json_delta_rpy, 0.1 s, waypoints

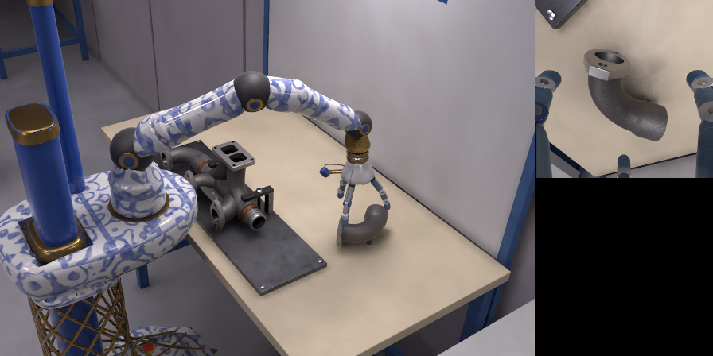R 600 -251 115, 1 -14 -99, 89 45 -5, 142, tips 0 -82 147, 71 41 147, -71 41 147. Base. Camera -395 -1320 1231, 44 68 -58, 85 -53 2

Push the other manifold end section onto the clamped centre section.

{"arm": {"position": {"x": 8.2, "y": -13.0, "z": -39.2}, "thumb": {"thumb_x": 0.0, "thumb_y": 0.0, "thumb_z": 0.1}, "index": {"index_x": -0.5, "index_y": -0.3, "index_z": 0.0}, "middle": {"middle_x": 0.0, "middle_y": -0.1, "middle_z": 0.1}}, "base": {"forward": 0.0, "left": -0.2, "turn_left": 0.0}}
